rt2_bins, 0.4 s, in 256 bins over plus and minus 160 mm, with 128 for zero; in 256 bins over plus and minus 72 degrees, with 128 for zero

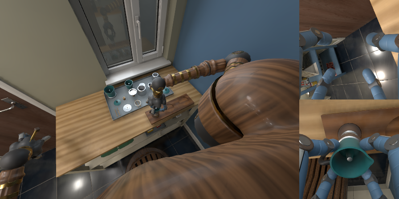R 410 -266 146, 0 0 -100, -79 -62 0, 58, tips 0 -37 179, 39 0 178, 0 40 179, -38 0 178. L 561 578 154, 59 40 -71, 28 -92 -29, 90, tips 0 55 179, 54 0 179, 0 -55 179, -54 0 179. Base. Head -29 57. Camera 96 -34 859, 48 -26 -84, -48 -88 0

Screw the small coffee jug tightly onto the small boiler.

0 128 128 121 128 128 128 199 128 128 128 128 128 128 128 128 128 128 128 128 128 128 128 128 128 128 138 128 128 128 128 128 128 128 128 128 128 128 128 128 128 128 128 128
